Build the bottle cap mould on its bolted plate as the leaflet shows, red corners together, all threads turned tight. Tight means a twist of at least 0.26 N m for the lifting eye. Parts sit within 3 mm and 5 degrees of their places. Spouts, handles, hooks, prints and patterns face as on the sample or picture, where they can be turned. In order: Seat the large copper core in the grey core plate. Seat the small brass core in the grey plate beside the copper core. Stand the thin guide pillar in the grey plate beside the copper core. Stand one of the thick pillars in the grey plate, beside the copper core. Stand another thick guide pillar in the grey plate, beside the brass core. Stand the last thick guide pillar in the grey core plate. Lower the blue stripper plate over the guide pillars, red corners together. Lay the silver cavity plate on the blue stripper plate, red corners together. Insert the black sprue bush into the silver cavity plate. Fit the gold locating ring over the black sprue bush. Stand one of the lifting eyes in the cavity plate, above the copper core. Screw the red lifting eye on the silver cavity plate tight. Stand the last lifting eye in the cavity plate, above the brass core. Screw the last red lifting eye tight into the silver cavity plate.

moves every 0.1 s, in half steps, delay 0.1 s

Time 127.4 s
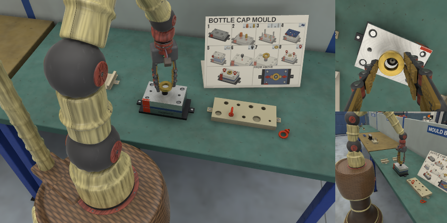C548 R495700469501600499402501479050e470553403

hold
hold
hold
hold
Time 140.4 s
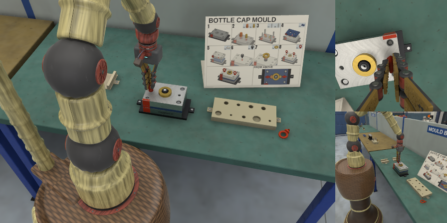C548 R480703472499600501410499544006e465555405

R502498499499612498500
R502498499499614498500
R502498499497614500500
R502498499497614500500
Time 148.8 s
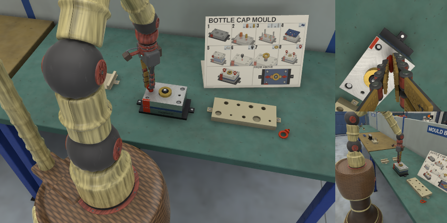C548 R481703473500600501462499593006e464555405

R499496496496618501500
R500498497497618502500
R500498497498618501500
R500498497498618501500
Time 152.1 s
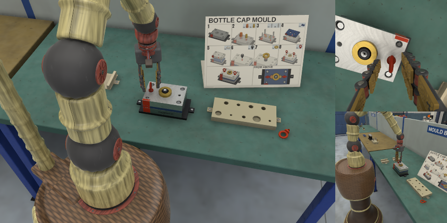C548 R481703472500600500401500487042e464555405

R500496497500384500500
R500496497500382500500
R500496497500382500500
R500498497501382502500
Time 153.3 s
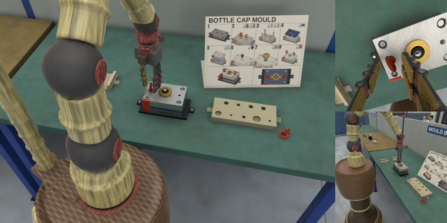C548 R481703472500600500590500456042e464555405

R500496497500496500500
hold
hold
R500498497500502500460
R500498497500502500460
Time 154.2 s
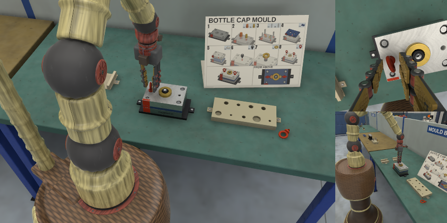C548 R481703472500600500591500460028e464555405

R500496497500556500500
R502496499502592499500
R502496499502612499500
R502496499500618500500
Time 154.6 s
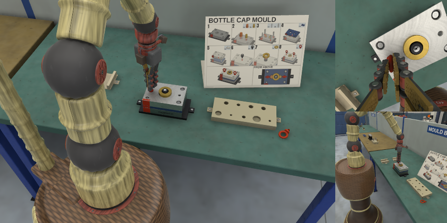C548 R480703472500600499571499429007e464555405

R502496499500618500500
R502496496502618499500
R502496496502618499500
R502496496502618499500
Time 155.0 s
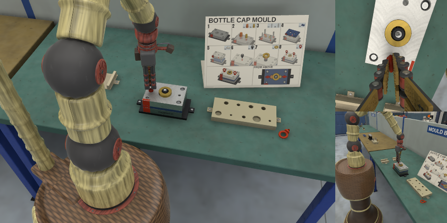C548 R480703472500600499495499400007e464555406

R502496496502618499500
R502496496500618497500
R502496496500616497500
R502496496500616497500
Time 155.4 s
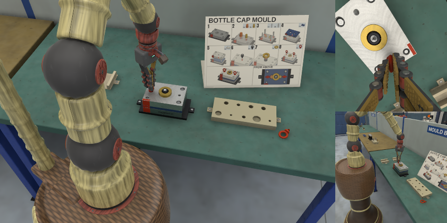C548 R480703473499600499423499437006e465555406

R502496496500618497500
R502496496498618497500
R501496494498618497500
R501496494498618497500
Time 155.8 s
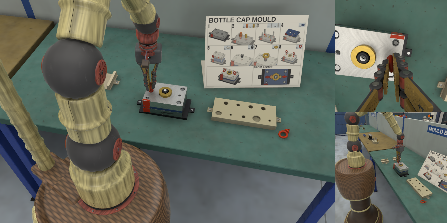C548 R481704473499600501401499515006e465555405

R501498494496618498500
R501498494497616500500
R501498494497616500500
R499498496497618500500
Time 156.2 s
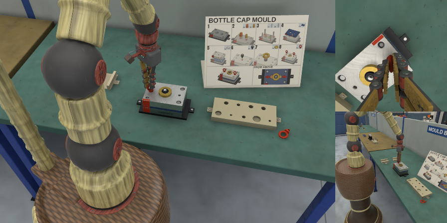C548 R481704473500600501436499577006e464555405

R499498496496618501500
R499498496496618501500
R499498496497618502500
R499498496498618501500
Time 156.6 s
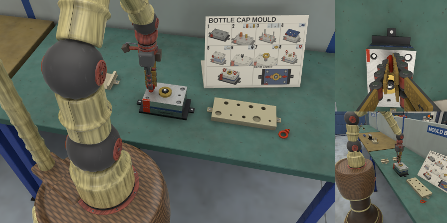C548 R481704472501600501524499597006e464555405

R500498497498618501500
R500498497498618504500
R500498497500618503500
R500498497500610503500
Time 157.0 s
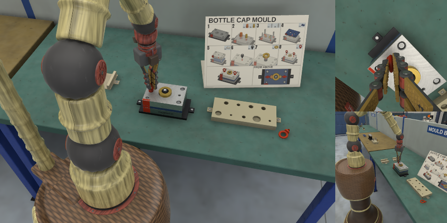C548 R481704472501600500588499547006e464555405

R500498497500572503500
hold
hold
hold
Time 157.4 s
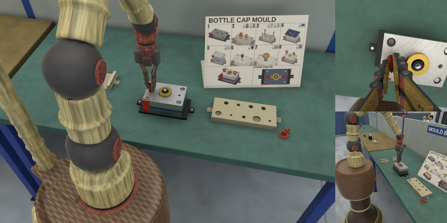C548 R481704472501600500600499497006e464555405

R500498497500500503535
R500498497500498503500
R500498497500492503500
R500498497500480503500
R500498497500444503500
R500496497500406503500
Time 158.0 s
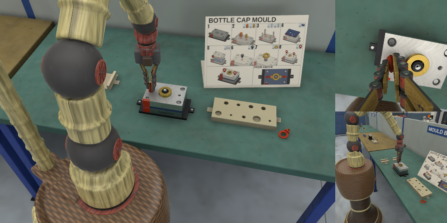C548 R481704472501600500600499503009e464555405

R500496497501386502500
R500496497501382502500
R500496497500382500500
R500496497500384500500
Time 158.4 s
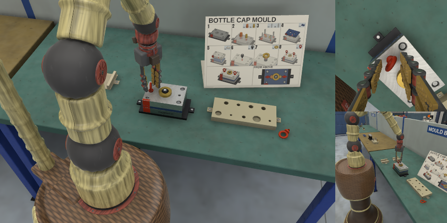C548 R481704472500600500572500569041e464555405

R499496498500384500500
R500496497500382500500
R500496497501382502500
R500498497501382502500
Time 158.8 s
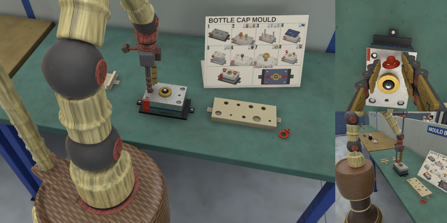C548 R481704472501600500497500600042e464555405

R500498497500384500500
R500496497500384500500
R500496497500382500500
R500496497500382500500
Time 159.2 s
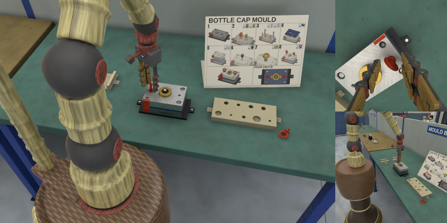C548 R481704472500600500425500566042e464555405

R500496497500382500500
R500496497501384502500
R500498497501384502500
R500498497500382500500
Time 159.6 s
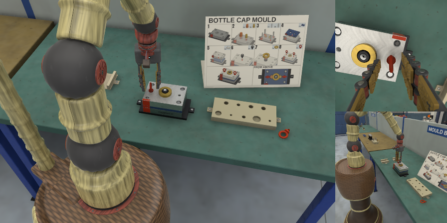C548 R481704472500600500401500488042e464555405

R500496497500382500500
R500496497500384500500
R500496497501384502500
R500496497501382502500
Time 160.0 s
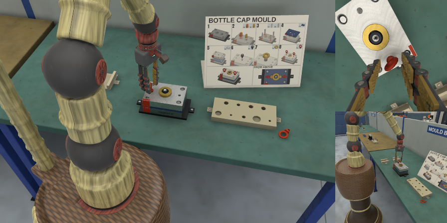C548 R481704472500600499442500419042e464555406

R500496497503382500500
R500496497502382499500
R499498496500384500500
R500498497500384500500
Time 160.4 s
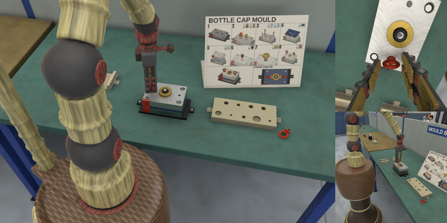C548 R481703472500600500522500402042e464555405

R500498497500382500500
R500496497501390502500
R500496497501430502500
R502496496500472500500
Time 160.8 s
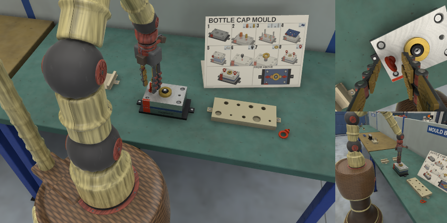C548 R481704472501600500581499441042e464555405

hold
hold
R499496498500502500460
R500496497500502500460
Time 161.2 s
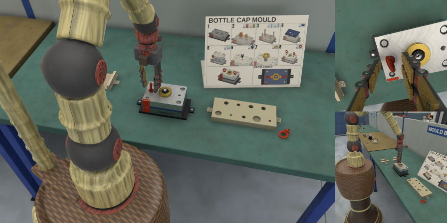C548 R481704472500600499592499460042e464555405

R500496497501502502460
R500498497501502502500
R500498497502508499462
R500496497502520499500
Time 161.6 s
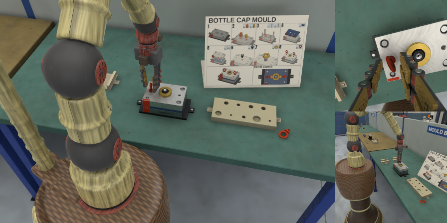C548 R481704472500600500591500459031e464555405

R499496496500556500500
R500496497500592500500
R500496497500612500500
R500496497500616500500
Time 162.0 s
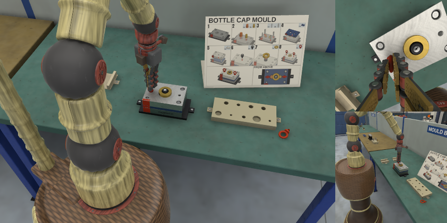C548 R481704472500600500577500436007e464555405

R500496497500618500500
R500498497500618500500
R500496497500618500500
R502496496502618499500
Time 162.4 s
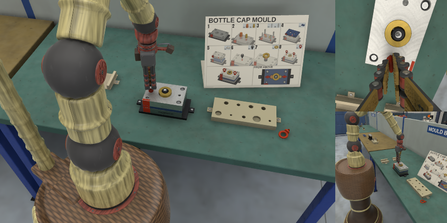C548 R481704472500600499495499400007e464555406

R502498496502618499500
R502498496502618499500
R502498496500618497500
R502498496500618497500
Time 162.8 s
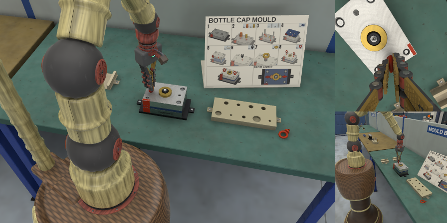C548 R481704472499600499429499429006e465555406

R502498496500618497500
R502498496499616498500
R502498496498616497500
R502498496498618497500
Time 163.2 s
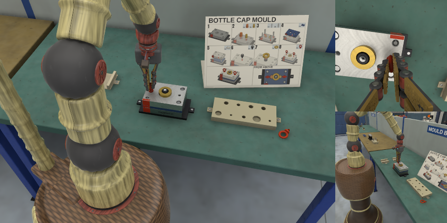C548 R481704472499600500401499515006e465555405

R502498496498618497500
R502498496497618500500
R502498496497616500500
R502498496497616500500
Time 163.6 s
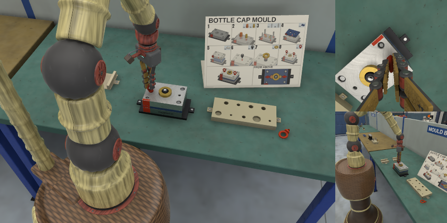C548 R481704472500600501445499584006e464555405

R500498497497618500500
R500498497496618501500
R500498497497618502500
R500498497498618501500
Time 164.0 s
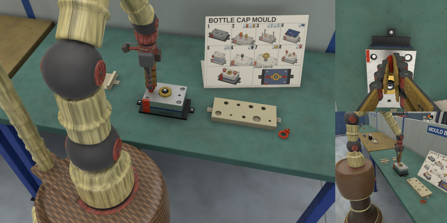C548 R481704472501600501515499599006e464555405

R500498497498618501500
R500498497498618501500
R500498497498616501500
R500498497500610503500
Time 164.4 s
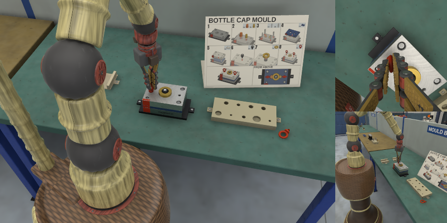C548 R481704472501600501583499555006e464555405

R500498497500572503500
hold
hold
R500498497500500503500
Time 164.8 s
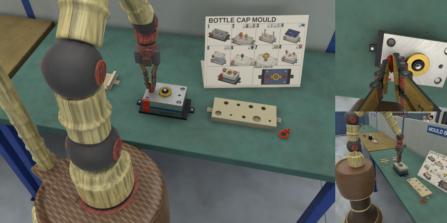C548 R481704472501600500600499496006e464555405

hold
R500498497500500503535
hold
R500498497500498503500
R500498497500492503500
R500498497500480503500
R500498497500446503500
R500496497500414500500
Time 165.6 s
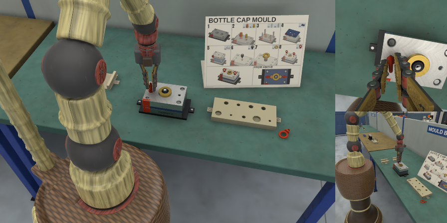C548 R481704472501600500600499503016e464556406

R500496497500396500500
R499496496501392502500
R500496497501392502500
R500496497500392500500
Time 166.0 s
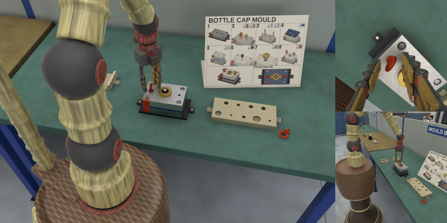C548 R481704472501600500582500557042e464556406

R500496497500392500500
R500496497500392500500
R500496497500392500500
R500496497500392500500
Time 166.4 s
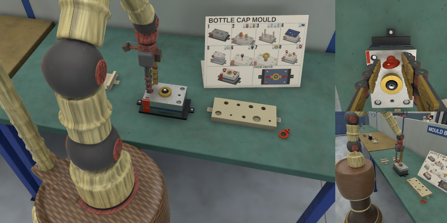C548 R481704472500600500510500599042e464555405

R500496497501392502500
R500496497501392502500
R500498497500392500500
R500498497500398500500
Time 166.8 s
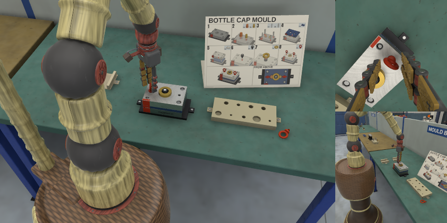C548 R481704472500600500438500579042e464555405

R500496497500434500500
R500496497500474500500
hold
hold
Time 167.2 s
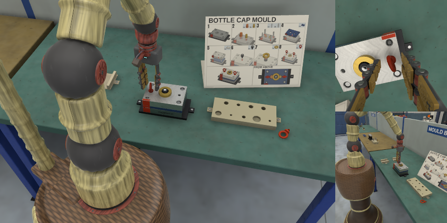C548 R481704472500600500409500540042e464555405

R500496497500502500460
R500496497500502500460
R500496497500502500460
R500498497500502500500
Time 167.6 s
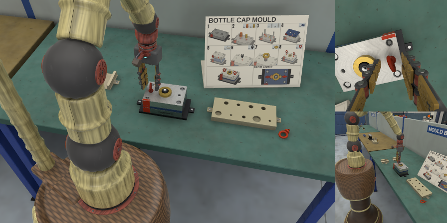C548 R481704472500600500409500541042e464555406

R500498497500508500463
R500498497500520500500
R500496497502556499500
R501496494500592500500
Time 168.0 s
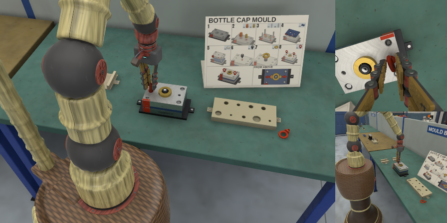C548 R481704473500600499412501547014e464556406

R501496494500612500500
R501496494500616500500
R501496494500618500500
R499496496499612498500
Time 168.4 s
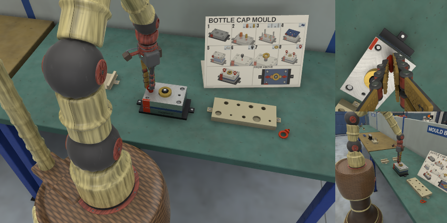C548 R481704473500600500465500594007e464556405

R499496496499582498500
R500496497497550500500
R500496497497532500500
R500496497497528500500
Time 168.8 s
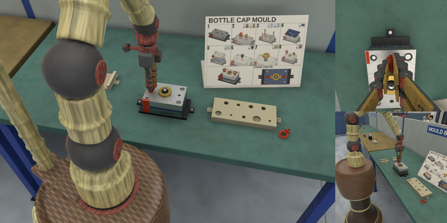C548 R481704472500600501523499597006e464555405

R501496494497522500500
hold
hold
R501496494497508500538
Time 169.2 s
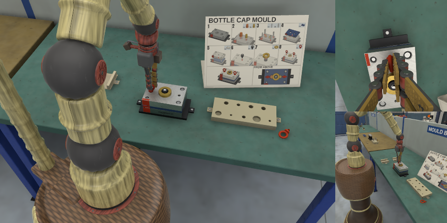C548 R481704473500600502533498595008e464555405

hold
hold
hold
hold
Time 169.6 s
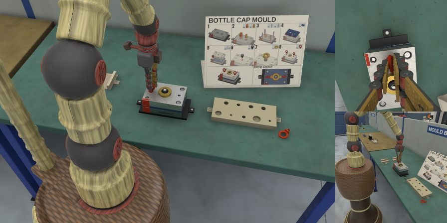C548 R481704473500600502533498594008e464555405

hold
hold
hold
hold
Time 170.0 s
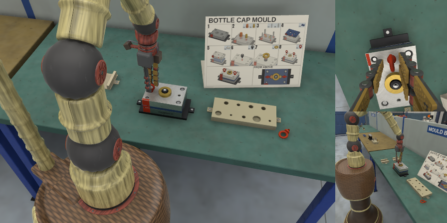C548 R481704472500600500536500593035e464555405

hold
R500494497
R500474497
R502450496500498500500
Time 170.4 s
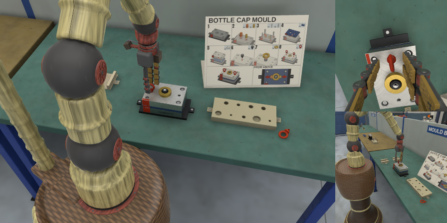C548 R481704472500600500536500593046e464555405

R514428492500496500500
R532426486500492500500
R562452476502484499500
R589484469502478499500
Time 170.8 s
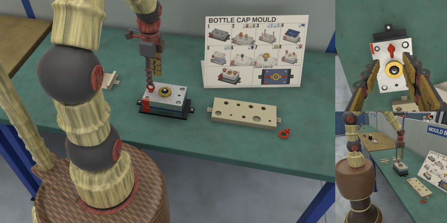C548 R485691471501600501532499595046e463551397

R604508463500474497500
R610516463502472496500
R609520462502472496500
R607520460502472496500
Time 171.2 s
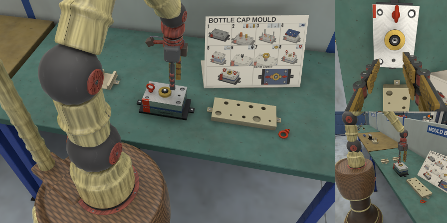C548 R506693464501600502514498599046e470550394

R607520460501472494500
R607522460502472493500
R609522462502472493500
R610522461501472494500
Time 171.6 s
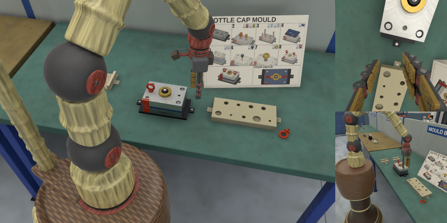C548 R528697456503600504494496600046e479553394

R609520459501472494500
R607520460501472494500
R607520460500472493500
R609522462501472492500
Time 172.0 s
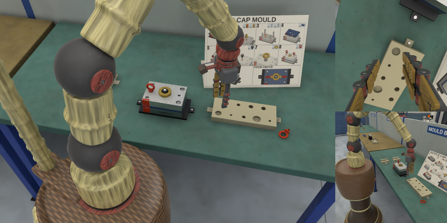C548 R550702448504600506474496596046e491557394

R609522462502472493500
R609522462501472494500
R609522462500472493500
R607522463500472493500
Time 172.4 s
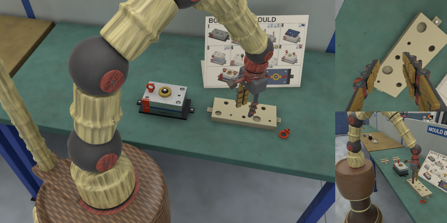C548 R572706440506600507455496589046e504563394

R607520463501472492500
R605520464501472492500
R603522464500472493500
R595524467500476493500
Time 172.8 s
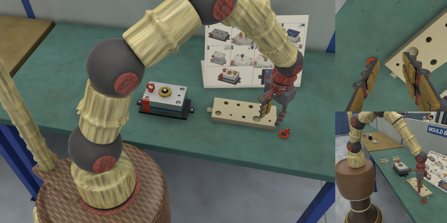C548 R594711432508599509438498579046e517571391

R567530476501482494500
R536534485499490496500
R511522494
R500506500
